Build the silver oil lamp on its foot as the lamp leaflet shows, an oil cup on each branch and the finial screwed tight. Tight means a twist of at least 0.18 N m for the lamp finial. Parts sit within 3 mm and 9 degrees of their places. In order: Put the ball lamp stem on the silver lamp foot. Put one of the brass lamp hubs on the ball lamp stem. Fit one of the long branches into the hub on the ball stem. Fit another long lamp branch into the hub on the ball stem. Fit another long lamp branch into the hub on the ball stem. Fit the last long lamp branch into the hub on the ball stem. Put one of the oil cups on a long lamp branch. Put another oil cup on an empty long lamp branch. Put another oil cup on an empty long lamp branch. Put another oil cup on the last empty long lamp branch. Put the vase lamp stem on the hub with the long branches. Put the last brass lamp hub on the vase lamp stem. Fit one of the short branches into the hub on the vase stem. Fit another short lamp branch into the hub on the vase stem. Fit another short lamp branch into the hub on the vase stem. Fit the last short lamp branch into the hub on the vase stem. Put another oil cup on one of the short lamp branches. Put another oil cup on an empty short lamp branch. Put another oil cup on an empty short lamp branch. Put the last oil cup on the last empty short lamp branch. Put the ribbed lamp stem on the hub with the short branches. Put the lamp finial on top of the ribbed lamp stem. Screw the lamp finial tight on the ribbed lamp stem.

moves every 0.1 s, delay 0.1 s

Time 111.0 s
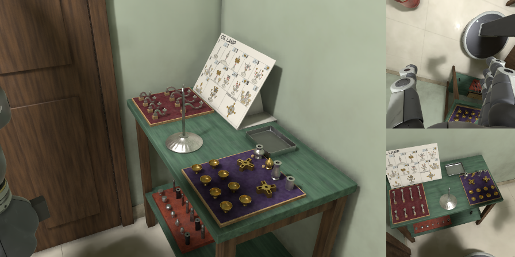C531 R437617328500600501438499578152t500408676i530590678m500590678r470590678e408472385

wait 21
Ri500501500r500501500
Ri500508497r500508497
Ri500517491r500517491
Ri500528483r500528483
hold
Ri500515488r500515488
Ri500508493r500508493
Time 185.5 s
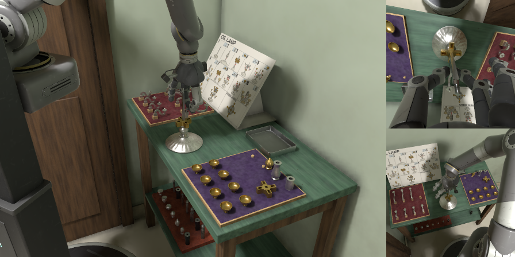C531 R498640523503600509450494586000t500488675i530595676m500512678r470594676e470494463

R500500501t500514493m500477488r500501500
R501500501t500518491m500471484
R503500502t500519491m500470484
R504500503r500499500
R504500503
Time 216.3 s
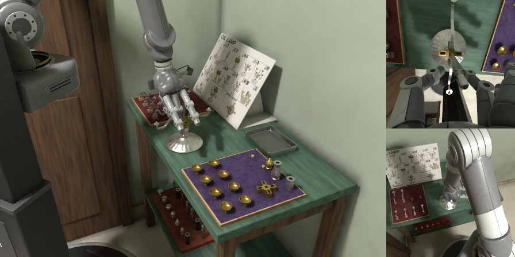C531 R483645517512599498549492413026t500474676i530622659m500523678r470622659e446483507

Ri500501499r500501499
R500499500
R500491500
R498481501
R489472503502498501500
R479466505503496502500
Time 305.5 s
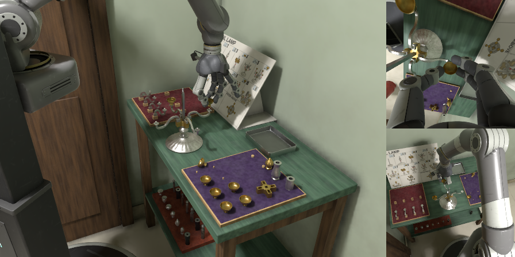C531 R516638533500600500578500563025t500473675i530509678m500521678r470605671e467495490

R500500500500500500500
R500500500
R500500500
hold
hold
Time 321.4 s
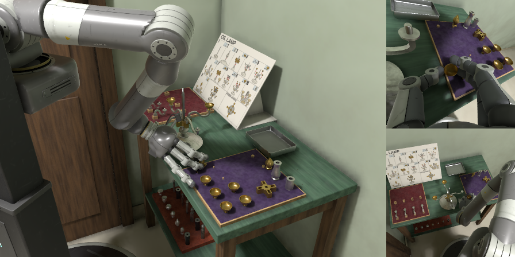C531 R504669482582556486500476403028t500473675i530506676m500524678r470611667e487554445

Rt500504499i500499500m500494498r500492505
Rt500505499m500494498r500492505
Ri500499500r500492504
Ri500499500m500494498r500493503
Rt500505499m500493498r500495502
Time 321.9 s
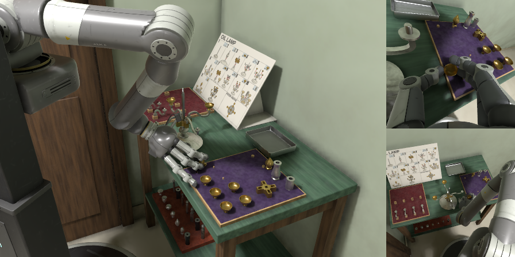C531 R504669482582556486500476403028t500473675i530506676m500524678r470599674e487554445

Ri500499500
Rt500506499r500498501
Ri500499500m500492498
hold
Rt500506498i500499499
R499499500i500499500
R499498500t500505499m500492498
R500496500t500504499m500493498
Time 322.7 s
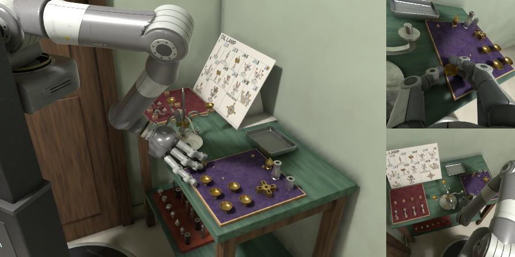C531 R504669482582556486500476403027t500474676i530504676m500524678r470595676e487554444

R501495500i500501500
R501494500t500504499m500492498r500501500
R500493499r500502499
R499490496r500502499
R499486492501500500500r500502499
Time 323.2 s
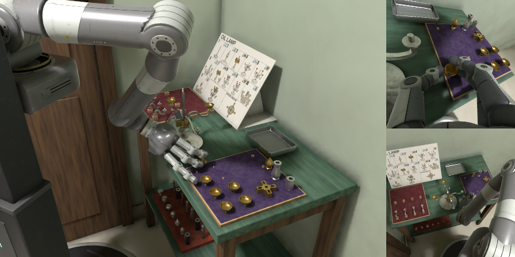C531 R504667482582556486500476403027t500473676i530504676m500524678r470596676e487551444

R499482489502498502500r500502499
R499480489503497505500r500502499
R500481491504495508500
R501482493506494510500
R502482494506494510500
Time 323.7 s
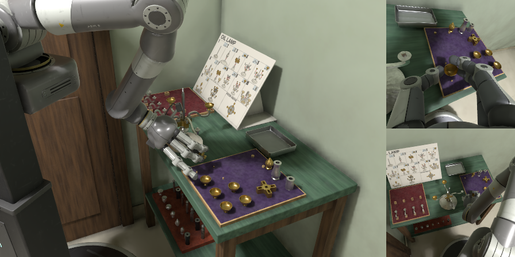C531 R503656477577563494507482402027t500473676i530505676m500524678r470598674e482527438

R502483493506494511500
R502483493507493511500
R501483493506493511500
R501485495504493511500
R503487498502492510500
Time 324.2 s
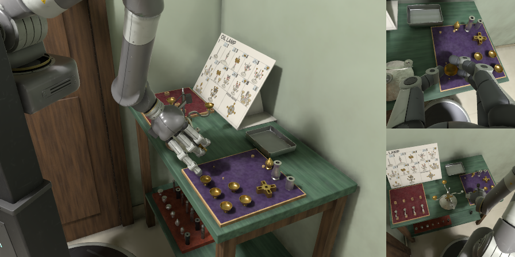C531 R504647474563577510521496402027t500473676i530505676m500524678r470598674e468500433

R503488500499490509500
R502489502497489509500
R503489504496490508500
R504489505495490508500
R503489504495490509500
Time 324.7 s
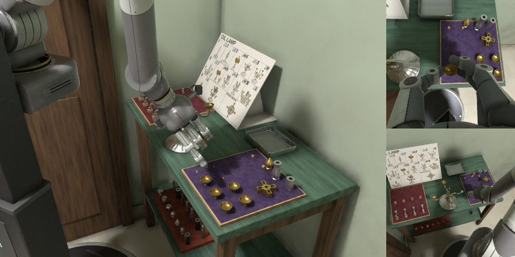C531 R505642474549585517537497407027t500473676i530505676m500524678r470598674e460488438

R503490504496490508500
R502490505496490508500
R502490505496490508500
R503490504496490508500
R502490503495490509500
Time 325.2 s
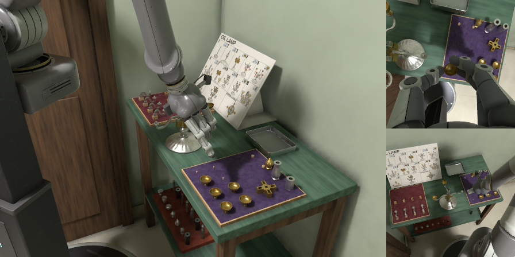C531 R506637477532593517555496416027t500473676i530505676m500524678r470598674e454480447

R502490504495490508500
R502491507496490508500
R502493510495490507500
R501495514494489506500
R499497518494489505500
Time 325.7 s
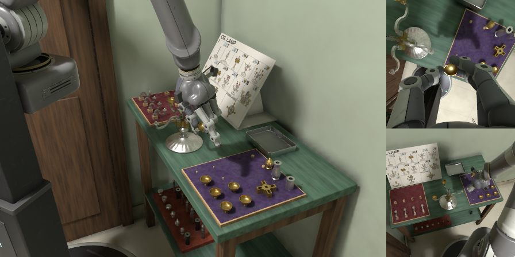C531 R506632480515598513570499429027t500473676i530505676m500524678r470598674e453477455

R498497519494489504500
R498496518494489504500
R498496520494489505500
R497499521494489505500
R498504520495490503500
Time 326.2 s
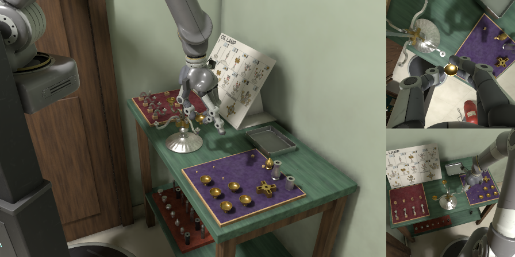C531 R505630490504600504584499446027t500473676i530505676m500524678r470598674e454477468

R498511516497493502500
R498515512499496501500
R498514507
R499509503
R500504501
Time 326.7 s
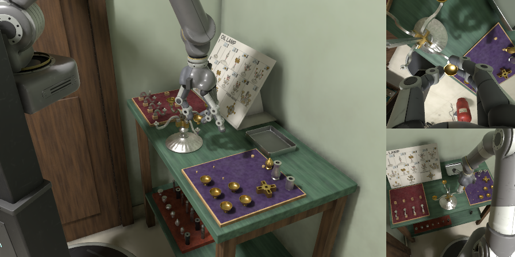C531 R504636498500600500590500456027t500473676i530505676m500524678r470598674e458482476

hold
hold
hold
R499501499
R499502498
R499502498
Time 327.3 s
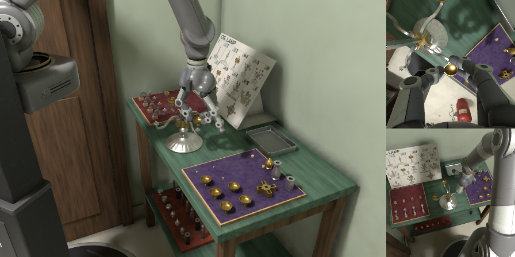C531 R503637498500600500590499456027t500473676i530505676m500524678r470598674e459483476

R500502498
R500502498
R500502499
hold
hold
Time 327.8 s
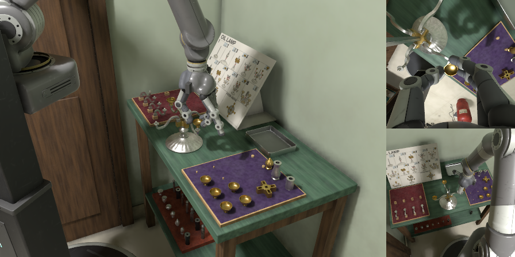C531 R503638497500600500590500456027t500473676i530505676m500524678r470598674e460483476

hold
R500500500
R500501500
hold
R499501500
hold
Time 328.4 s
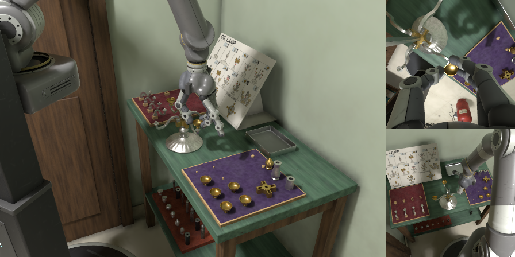C531 R503639497500600500590499456027t500473676i530505676m500524678r470598674e460483476

R499501500
R500501500
R500501500
R500501501
R500501501
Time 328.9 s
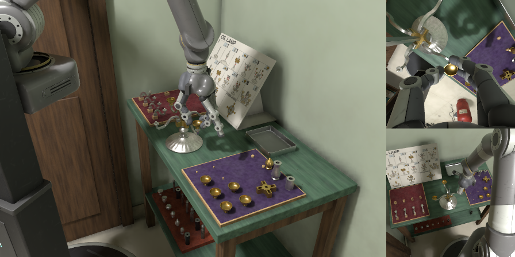C531 R503639497500600500590499456027t500473676i530505676m500524678r470598674e460484476

R500501500
R500501500
R500501500
R500501500
R500502500
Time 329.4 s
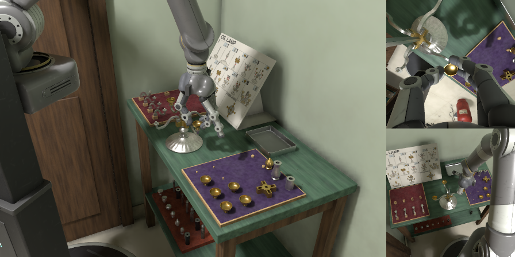C531 R503640497500600500590499456027t500473676i530505676m500524678r470598674e461484476

R501502500
hold
hold
hold
hold
Rt500502500m500496499
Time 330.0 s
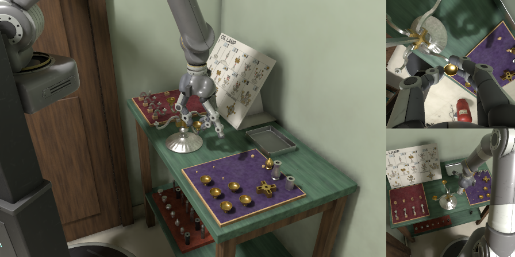C531 R503641497500600500590499456027t500473676i530505676m500524678r470598674e461485477

Rt500499500m500499500
Rt500499500i500502500m500502500
Rt500497500i500503500m500503500
Rt500497499i500505500m500504499
Rt500493500i500513501m500507500r500507496
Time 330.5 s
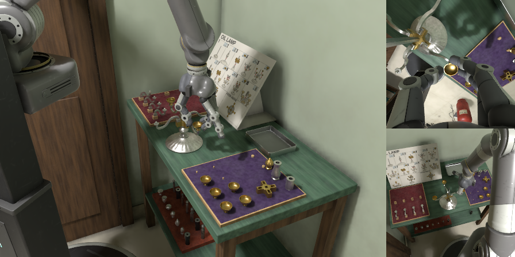C531 R503641497500600500590499456032t500471676i530507676m500526679r470598674e461485477

Rt500491500i500524502m500509500r500515491
Rt500495500i500522502m500505500r500519488
Rt500498500r500517489
Rr500511492
Ri500503500r500506495
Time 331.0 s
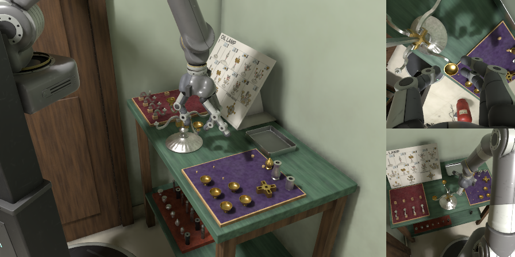C531 R503641497500600500590499456047t500464676i530532678m500534678r470620661e461485477

Rr500503497
hold
hold
R499493499r500501499
R499486497
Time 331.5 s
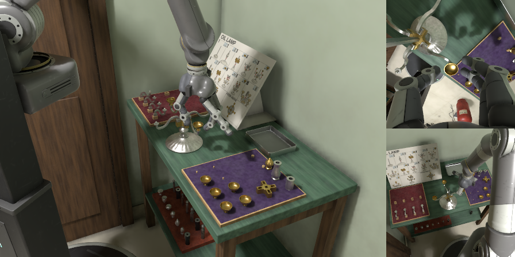C531 R503640497500600500590499456047t500464676i530534678m500534678r470624657e460484476

R501481491
R503482483500499500500
R505487475500498500500
R505493470500498500500
R504501469500497500500
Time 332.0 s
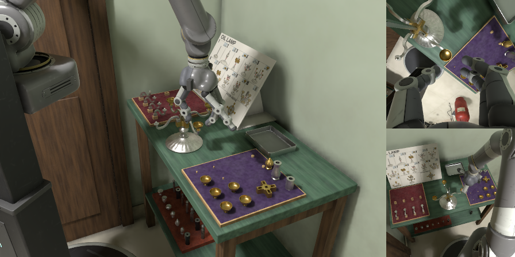C531 R505632488501600500590499457047t500464676i530534678m500534678r470625657e456479471

R504508469500497501500
R505513469499497501500
R506513469499497500500
R504514470500497500500e508509479
R503514471500497499500e508510478
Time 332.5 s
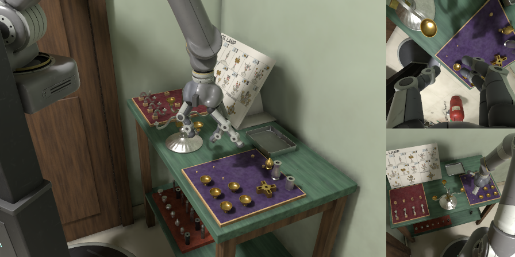C531 R507637471500600499593500463047t500464676i530534678m500534678r470625657e459482461

R502519475e511513484
R502524481e514516490
R503528483e516520491
R504528483500500500500e516522491
R503526488
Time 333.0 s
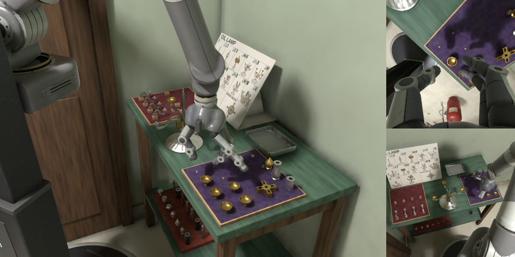C531 R509652458500600500594499465047t500464676i530534678m500534678r470625657e468493451

R501523495
R500517499
R499512501
hold
hold
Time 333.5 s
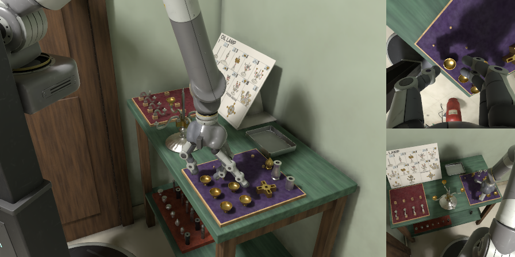C531 R509660457500600500594499465047t500464676i530534678m500534678r470625657e472499451

R500500500
hold
R500500500
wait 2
R500500500500497500500
R501500500500493500500
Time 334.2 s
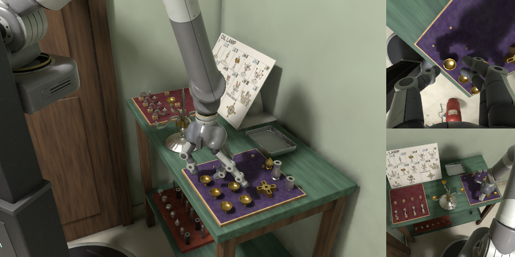C531 R509660457501600500594499465047t500464676i530534678m500534678r470625657e473500451

R501500500500488500500
R501500500500485500500
R500500500500485500500
R500500499500485500500
R500500500500484500500
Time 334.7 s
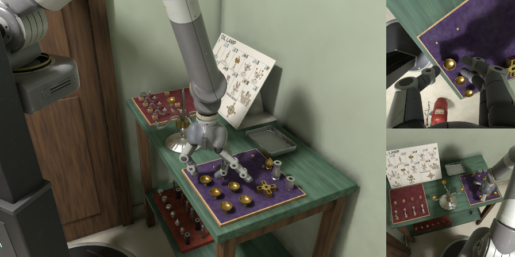C531 R510660457501600500599499487047t500464676i530534678m500534678r470625657e472500449

R501500500500484500500
R501500500500484500500
R501500500500484500500
R501500500500484500500
R501500500500485500500
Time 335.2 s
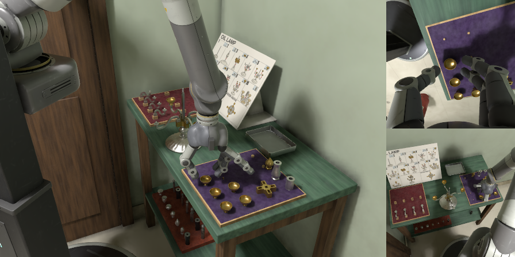C531 R510660457501600500598499518047t500464676i530534678m500534678r470625657e472501446

R501500500500485500500
R501501501500485500500
R500501501500486500500
R500500500500488500500
R499500499500492500500
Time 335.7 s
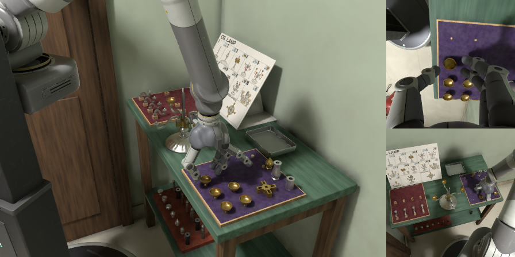C531 R510661457501600500589499546047t500464676i530534678m500534678r470625657e472502443

R499500499500495500500
hold
hold
R500502500
R501504500
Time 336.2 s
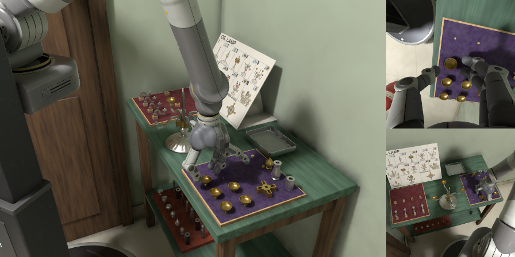C531 R510661456501600500584499554047t500464676i530534678m500534678r470625657e472502442

R501506501
R500507501500499500500
R500507501
R500507500
R500507500
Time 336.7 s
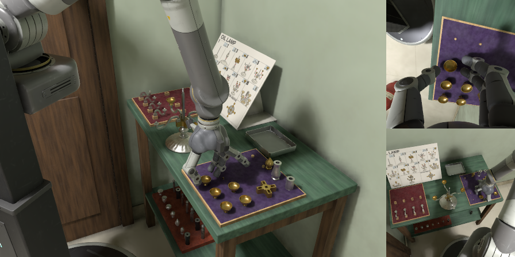C531 R510664457501600500584499554047t500464676i530534678m500534678r470625657e474504442

R500506501
R499504501
R499503500
hold
hold
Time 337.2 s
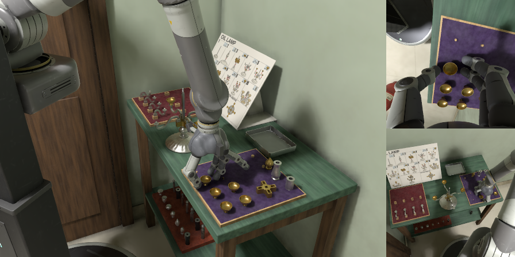C531 R510667457501600500584499554047t500464676i530534678m500534678r470625657e475507443

hold
Rt500505500i500494500m500495500
hold
Rt500505500i500494500m500495500
Rt500505500i500494500m500495500
Rt500505500i500494500m500495500
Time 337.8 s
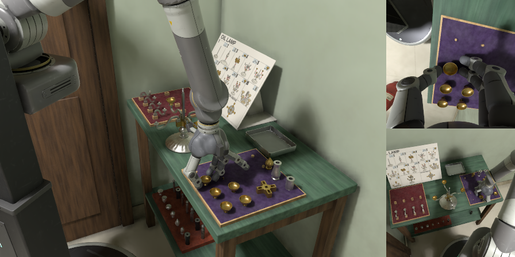C531 R510667457501600500584499554037t500469676i530527678m500529678r470625657e475507443

Rt500505500i500494500m500495500
Rt500505500i500494500m500495500
Rt500505500i500494500m500495500
Rt500502500i500494500m500494500
Rt500499500i500494500m500500499
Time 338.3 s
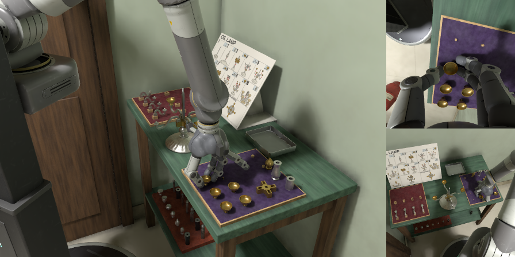C531 R510667457501600500584499554025t500474676i530519678m500523679r470625657e475507443

Rt500499500i500494500
Ri500494499
Ri500494500
Ri500494500
Rt500504499i500498499m500498500r500499501
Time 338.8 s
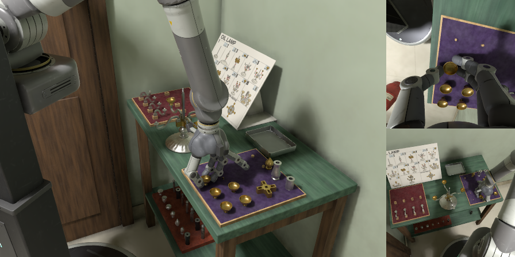C531 R510667457501600500584499554026t500473676i530510679m500523678r470625657e475507443

Rt500506498i500498498m500497499r500494505
Rt500505498i500500498m500498499r500493506
Ri500498499r500492506
Rt500504499i500497499m500497500r500492506
Rt500504499m500496499r500492506
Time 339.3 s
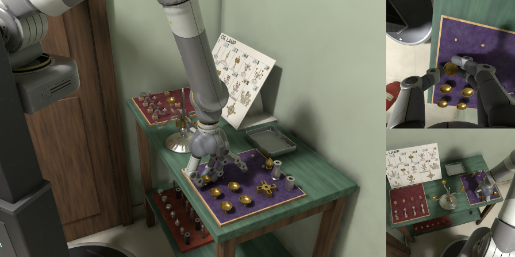C531 R510667457501600500584499554024t500476675i530510678m500523677r470618662e475507443

Rr500492505
Rm500496499r500492505
Rr500492505
Rr500492505
Rm500496499r500492504
